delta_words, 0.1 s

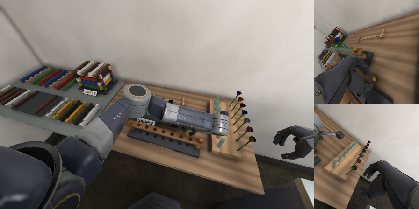R 424 405 174, 0 100 0, 28 0 96, 33, tips 15 23 124, 24 70 125, 6 70 125, -10 40 66, -22 39 60. L 163 572 347, 0 100 0, 56 0 -83, 30, tips 15 -24 125, 23 -69 126, 6 -69 126, -10 -40 66, -21 -39 59. Base. Camera 631, 0 73 68, 100 0 0

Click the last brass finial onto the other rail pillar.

R right 0 tipaway 0 open 1t500499500i500501500m500500500r500500500l500500500 L down 21 away 2 close 1t500500500i500501500m500501500r500500500l500500500 B500500500
